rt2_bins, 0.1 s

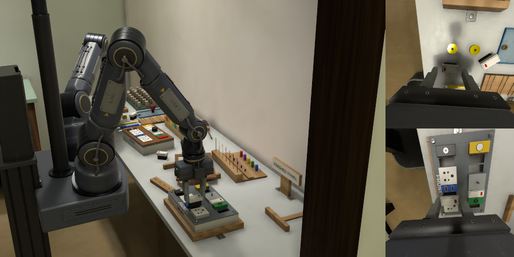R 322 -331 859, 0 0 -100, 100 0 0, 43. L 329 679 813, 0 0 -100, 100 -3 0, 60. Base. Camera -180 -1501 1576, 37 86 -36, 92 -40 -2

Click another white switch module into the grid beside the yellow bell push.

0 128 128 128 128 128 128 178 128 128 128 128 128 128 116 128 128 128
